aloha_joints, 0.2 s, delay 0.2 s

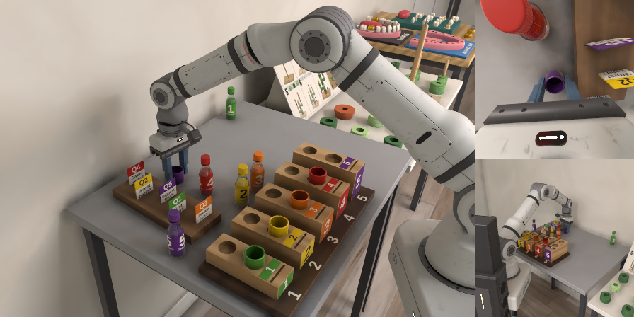R joints 23 50 72 0 57 17, 674 -258 806, 0 -1 -100, 64 77 0, 38. Torso joints 399. Base. Camera 471 610 1417, 5 -84 -54, -100 -6 1
[0.397, 0.876, 1.260, -0.006, 0.999, 0.296, 0.34, 0.399, 0.000, 0.000, 0.000]

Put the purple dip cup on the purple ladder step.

[0.400, 0.835, 1.262, -0.006, 1.038, 0.292, 0.32, 0.399, 0.000, 0.000, 0.000]
